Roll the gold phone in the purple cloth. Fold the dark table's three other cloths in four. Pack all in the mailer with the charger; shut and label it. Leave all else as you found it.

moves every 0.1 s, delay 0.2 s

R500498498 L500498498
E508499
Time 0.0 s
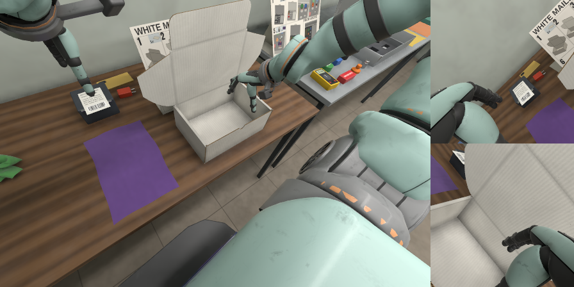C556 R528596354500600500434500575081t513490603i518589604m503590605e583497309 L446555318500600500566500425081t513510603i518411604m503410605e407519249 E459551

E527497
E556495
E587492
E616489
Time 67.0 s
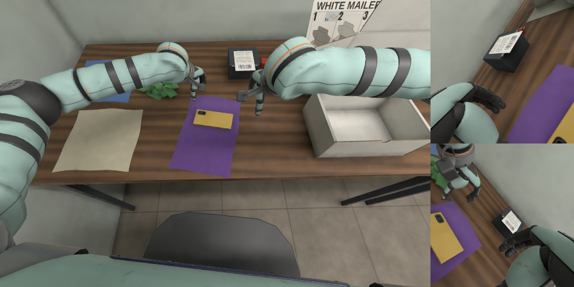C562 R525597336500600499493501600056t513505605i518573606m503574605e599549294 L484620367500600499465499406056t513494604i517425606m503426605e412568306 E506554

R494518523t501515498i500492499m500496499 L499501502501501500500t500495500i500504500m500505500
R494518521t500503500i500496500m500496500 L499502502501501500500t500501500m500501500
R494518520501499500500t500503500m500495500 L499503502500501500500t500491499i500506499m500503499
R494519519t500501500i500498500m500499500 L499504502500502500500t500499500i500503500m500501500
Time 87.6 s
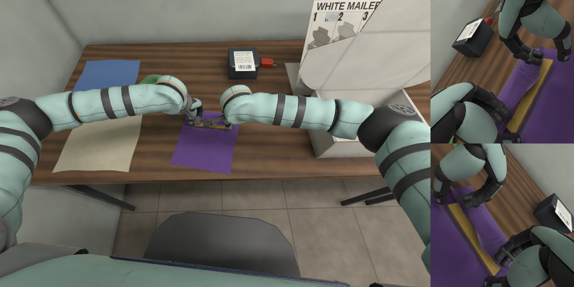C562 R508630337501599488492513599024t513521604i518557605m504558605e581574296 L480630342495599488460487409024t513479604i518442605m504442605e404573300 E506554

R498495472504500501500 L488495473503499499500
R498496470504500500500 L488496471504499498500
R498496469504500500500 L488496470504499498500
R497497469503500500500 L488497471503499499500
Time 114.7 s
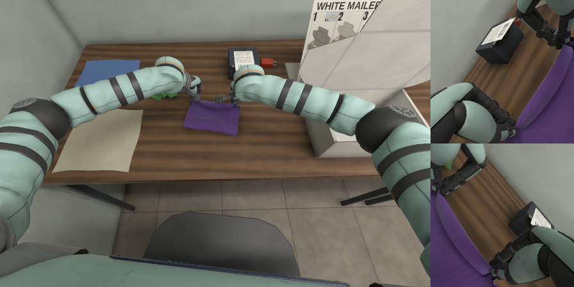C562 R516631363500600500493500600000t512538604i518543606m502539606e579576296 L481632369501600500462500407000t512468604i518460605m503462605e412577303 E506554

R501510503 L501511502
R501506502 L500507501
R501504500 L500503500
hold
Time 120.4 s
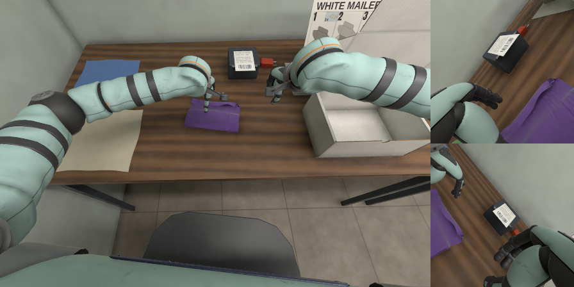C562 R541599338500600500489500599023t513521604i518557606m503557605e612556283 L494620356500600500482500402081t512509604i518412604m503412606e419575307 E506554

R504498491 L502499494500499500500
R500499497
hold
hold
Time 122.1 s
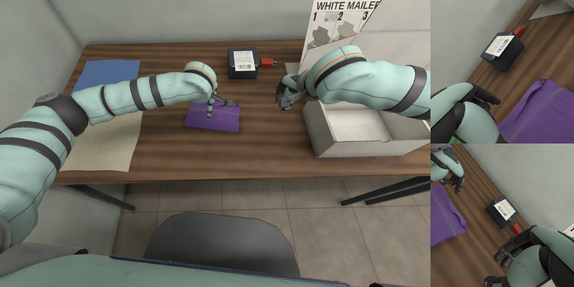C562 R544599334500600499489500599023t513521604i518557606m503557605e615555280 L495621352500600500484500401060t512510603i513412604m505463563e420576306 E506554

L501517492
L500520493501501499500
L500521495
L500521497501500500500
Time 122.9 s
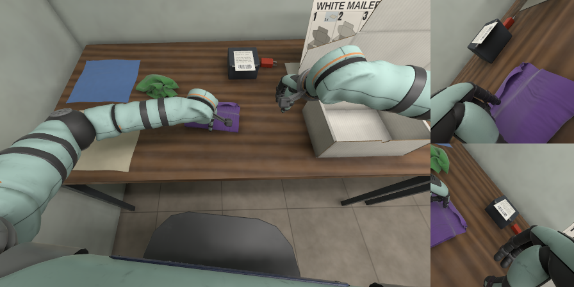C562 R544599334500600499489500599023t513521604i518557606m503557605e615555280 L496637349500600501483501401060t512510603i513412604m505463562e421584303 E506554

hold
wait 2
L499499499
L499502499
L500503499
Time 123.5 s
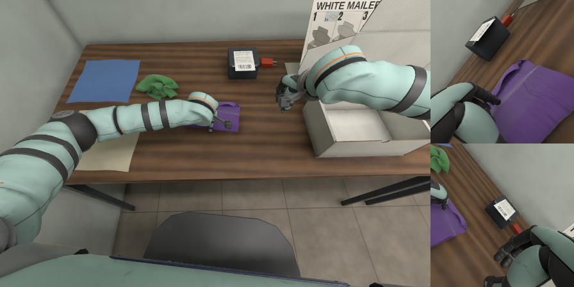C562 R544599334500600500489500599023t513521604i518557606m503557605e615555280 L496638349500600502483501401060t512510603i513412604m505463562e421585302 E506554

L500503499
L499503499
L499502499
hold
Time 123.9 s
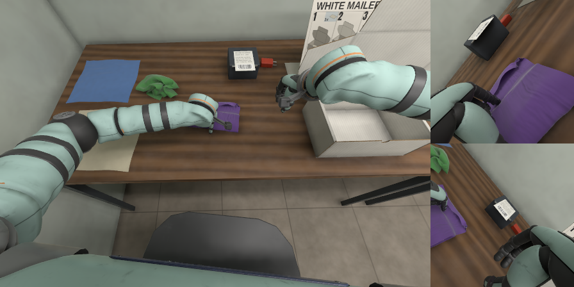C562 R544599334500600500489500599023t513521604i518557606m503557605e615555280 L496640349500600502483502401060t512510603i513412604m505463562e421586302 E506554

hold
L499500499
Lt501499500
hold
L499501499
Li500499500
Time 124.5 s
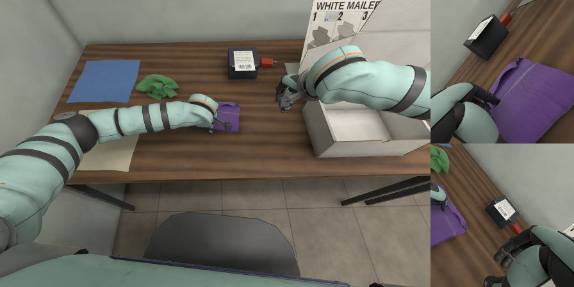C562 R544599334500600499489500599023t513521604i518557606m503557605e615555280 L496640350500600501483501401060t512511603i513412604m505463562e421586302 E506554

Li499499500
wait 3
L499500499t501498501
Lt501494502i500502500
Lt500490500i500507501
Lt500486494i500513494
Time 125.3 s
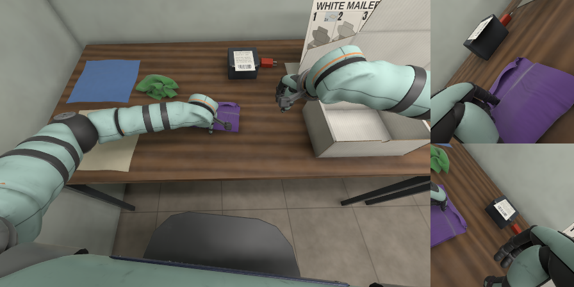C561 R544599334500600500489500599023t513521604i518557606m503557605e615555280 L496640350500600502483501401061t513511603i512411604m505463562e421586302 E506554

Lt500486491i500512491
Lt500492495i501510490
Lt500496499i501503500
Lt500491498i501510501m500500499
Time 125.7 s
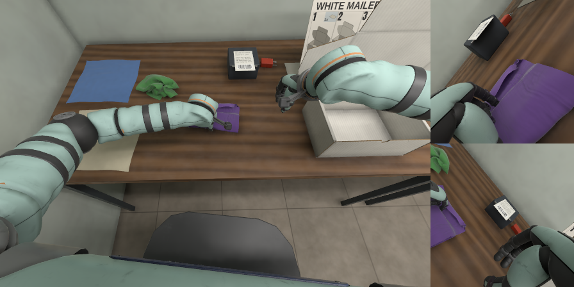C562 R544599334500600499489500599023t513521604i518557606m503557605e615555280 L496640349500600501483501401046t513499598i512419599m505463562e421586302 E506554

L500498499t500488497i501514501m500500497
L500500499t500487496i501517498
Lt499489497m500500497
Lm500500497
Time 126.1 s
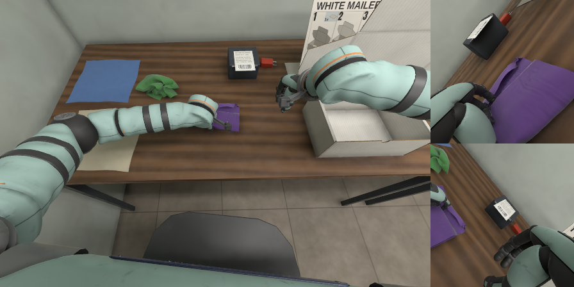C562 R544599334500600500489500599023t513521604i518557606m503557605e615555280 L496640349500600501483501401043t514496597i512416598m505463561e422586302 E506554

L499500500t499491498
Li501519500m500500497
L499500499
Lm500500498
L500501499m500500498
Lm500500498
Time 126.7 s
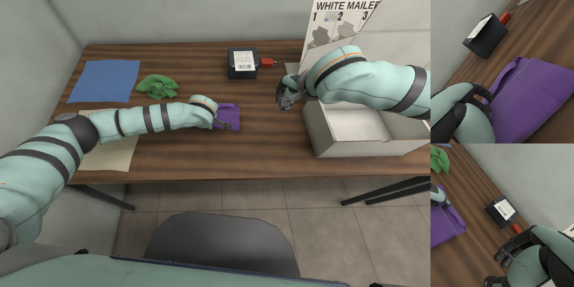C561 R544599334500600500489500599023t513521604i518557606m503557605e615555280 L496641350500600501483501401043t514495596i512416598m505463554e422586302 E506554

L499500499m500500498
Lm500499498
hold
hold
L499501499
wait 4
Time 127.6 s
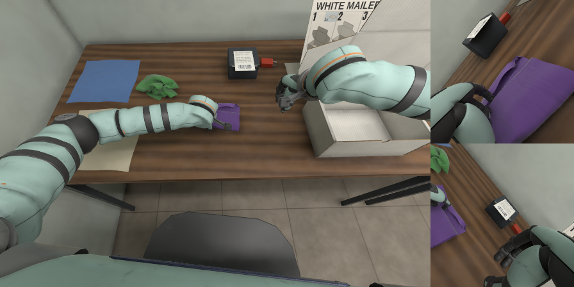C561 R544599334500600500489500599023t513521604i518557606m503557605e615555280 L496641350500600501483501401043t514495596i512416598m505462553e422586302 E506554

hold
L499500499
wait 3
L500501499
hold
hold
L499497500
L499495500
L500493499
L500491498
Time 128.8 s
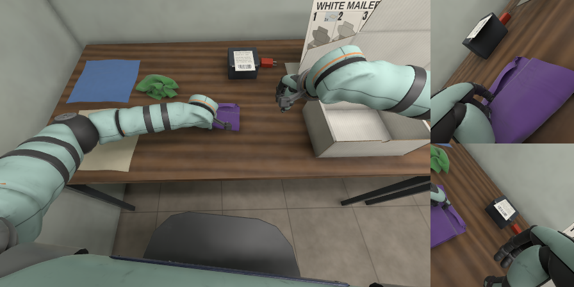C562 R544599334500600499489501599023t513521604i518557606m503557605e615555280 L496640350500600501483501401043t514495596i512416598m505462553e421586302 E506554

L499491499
L499492499
L500494499
hold
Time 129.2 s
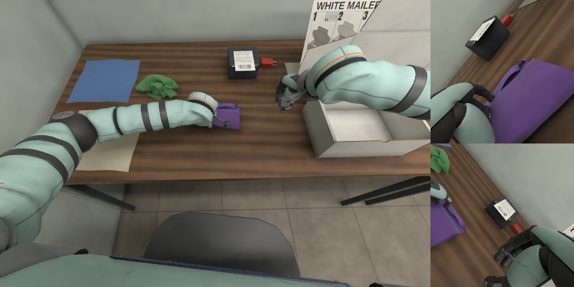C562 R544599334500600500489500599023t513521604i518557606m503557605e615555280 L496637350500600502483502401043t514495596i512416598m505462553e421585302 E506554

hold
hold
L499495498
L500492498
L501488499
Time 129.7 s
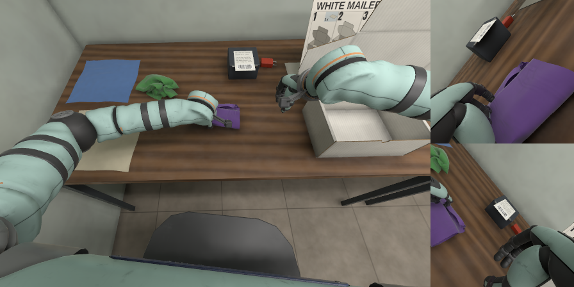C562 R544599334500600499489500599023t513521604i518557606m503557605e615555280 L496637349500600501483501401043t514495596i512416598m505462553e421585302 E506554

L502484499
L502483498
L503484498
L504486498
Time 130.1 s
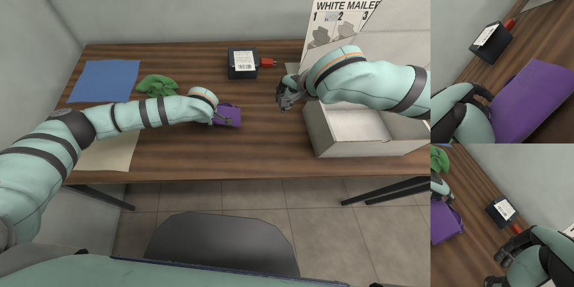C562 R544599334500600499489500599023t513521604i518557606m503557605e615555280 L497632349500600501483501401043t514495596i512416598m505462553e421583303 E506554

L505488498
L506490497
L508491497
L510491497
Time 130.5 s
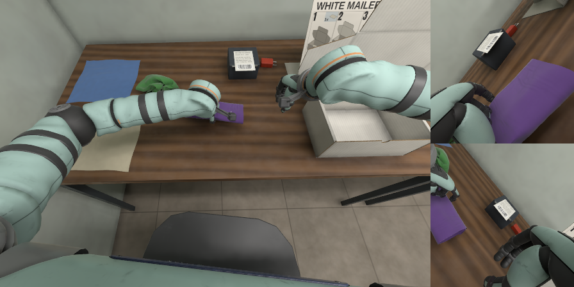C562 R544599334500600499489500599023t513521604i518557606m503557605e615555280 L499626348500600501483501401043t514495596i512416598m505462553e423582305 E506554

L510492498
L512493497
L514493497e513496505
L515493497
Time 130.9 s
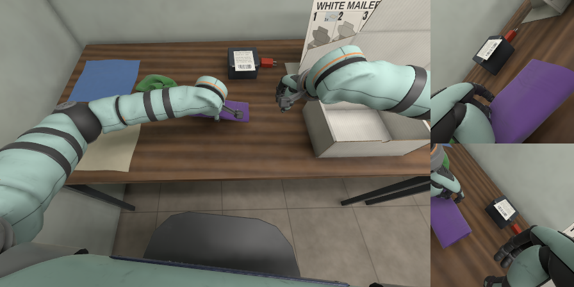C562 R544599334500600499489500599023t513521604i518557606m503557605e615555280 L503624348500600501484501401043t514495596i512416598m505462553e427581306 E506554

L516494497
L517495497
L516496497
L512497497
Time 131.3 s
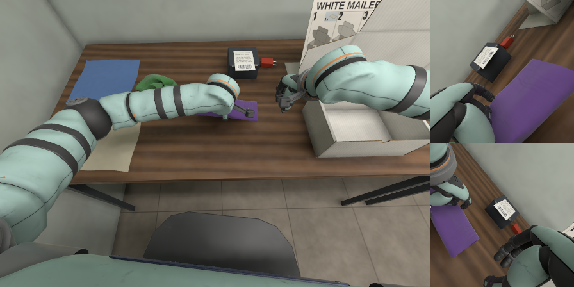C562 R544599334500600499489500599023t513521604i518557606m503557605e615555280 L510622347500600501483501401043t514495596i512416598m505462553e434580308 E506554

L507498498
L503498498
hold
hold
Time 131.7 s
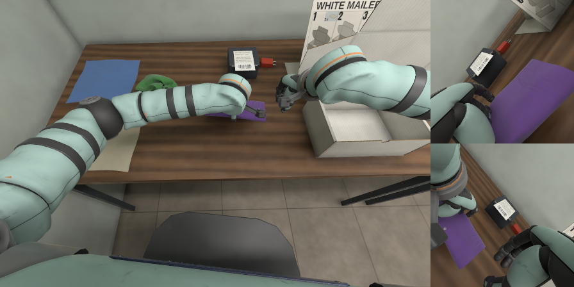C562 R544599334500600499489500599023t513521604i518557606m503557605e615555280 L515622346500600501484501401043t514495596i512416598m505462553e438580308 E506554

hold
hold
hold
L498498499
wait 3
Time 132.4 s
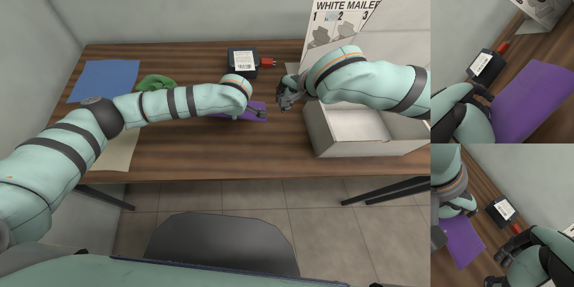C562 R544599334500600499489500599023t513521604i518557606m503557605e615555280 L515622346500600501483501401043t514495596i512416598m505462553e437580308 E506554

L500499501
L500500502
L501503504
L501505506
L501506507
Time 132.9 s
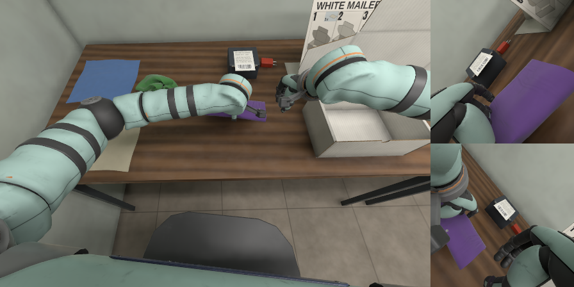C562 R544599334500600499489500599023t513521604i518557606m503557605e615555280 L515623347500600501483501401043t514495596i512416598m505462553e438581308 E506554

L501506508
L501506508
L501505508
L501505508
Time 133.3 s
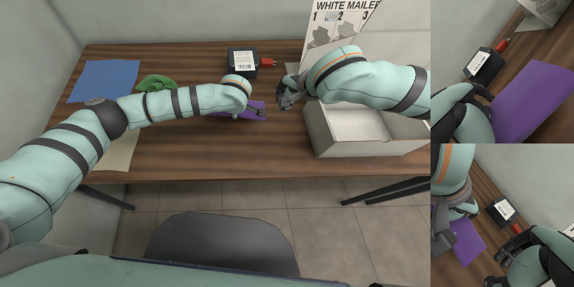C562 R544599333500600499489500599023t513521604i518557606m503557605e615555280 L516626351500600501483501401043t514495596i512416598m505462553e440581308 E506554

L502505509
L501505509
L501504509
L501504509
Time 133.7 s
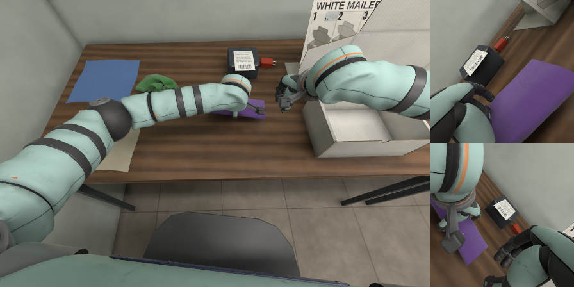C562 R544599333500600499489500599023t513521604i518557606m503557605e615555280 L517630355500600501483501401043t514495596i512416598m505462553e442581307 E506554

L501504509
L501503510
L501503510
L501503510
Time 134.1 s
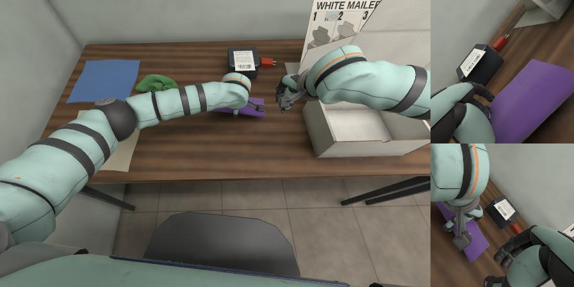C562 R544599333500600499489500599023t513521604i518557606m503557605e615555280 L518633360500600501484501401043t514495596i512416598m505462553e445581308 E506554

L501503510
L501503510
L501503509
L500503509
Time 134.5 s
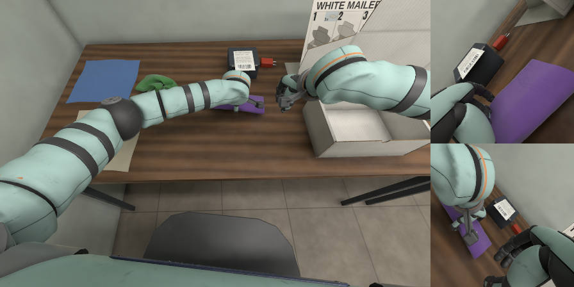C562 R544599333500600499489500599023t513521604i518557606m503557605e615555280 L519635365500600501483501401043t514495596i512416598m505462553e449580307 E506554

L500504508
L500503504
L500501502
hold
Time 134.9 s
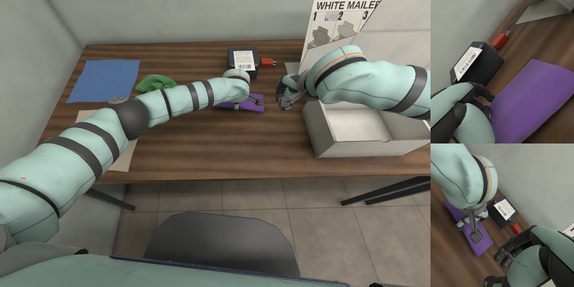C562 R544599333500600499489500599023t513521604i518557606m503557605e615555280 L519638369500600501483501401043t514495596i512416598m505462553e452580307 E506554

L499498499
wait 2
L499499499
L499500499
L499500498
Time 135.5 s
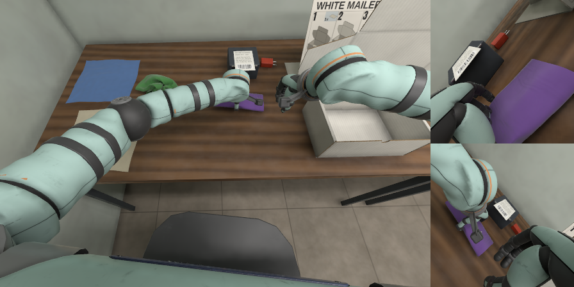C562 R544599333500600499489500599023t513521604i518557606m503557605e615555280 L519638370500600501483501401043t514495596i512416598m505462553e453580307 E506554

L499500498
L499500499
L499500499
L499500499
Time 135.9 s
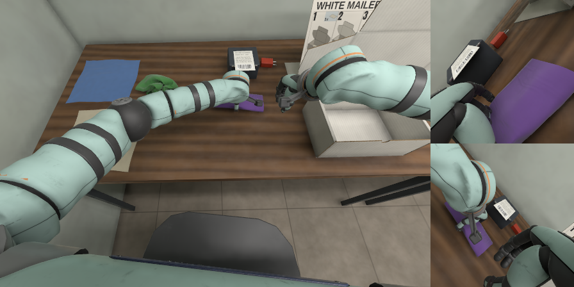C562 R544599333500600499489500599023t513521604i518557606m503557605e615555280 L519640370500600501483501401043t514495596i512416598m505462553e453580307 E506554

L499500499
L499500499
hold
hold
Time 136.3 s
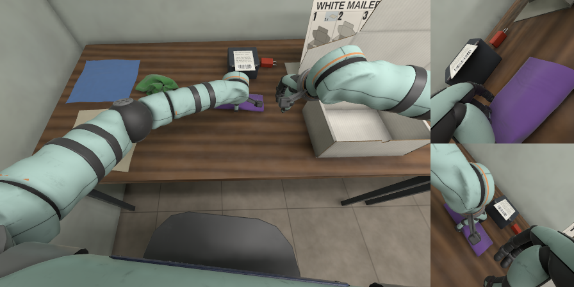C562 R544599333500600500489500599023t513521604i518557606m503557605e615555280 L520640370500600502483502401043t514495596i512416598m505462553e453581307 E506554

hold
L499498500t500495503i501513504m500501502
L499497500t499504507i501503507m500502506
L499496500t499512507i501498507m500501506
L499497499t497512504i501495503m500501507e501496502
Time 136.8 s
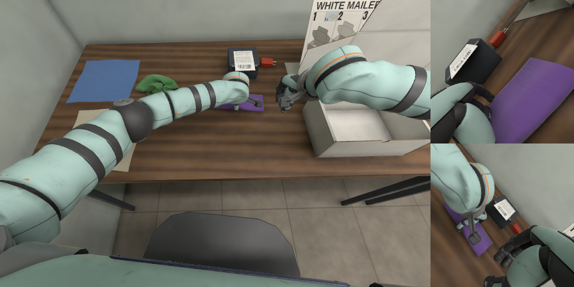C562 R544599334500600499489500599023t513521604i518557606m503557605e615555280 L520640370500600502483502401044t514497599i512417601m505463555e454581307 E506554

L499499499t501514500i501495500m500500505
L499499499t502510498i500498499
L499497500t504506498
L499496500t501502500
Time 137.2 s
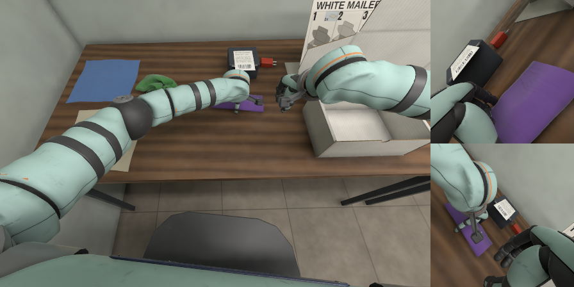C562 R544599333500600499489500599023t513521604i518557606m503557605e615555280 L520639370500600501484501401059t513510603i513413605m505464562e454579307 E506554

L499496499t499499501
L499497499
Lt498498501
hold
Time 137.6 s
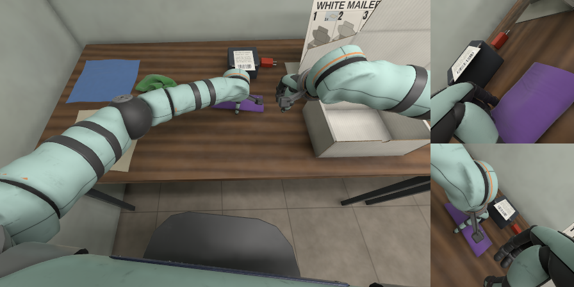C562 R544598333500600500489500599023t513521604i518557606m503557605e615555280 L520639371500600501483501401060t514512603i513414605m505464562e453579308 E506554

hold
L499492499
L499485499
L499477499
L498472498
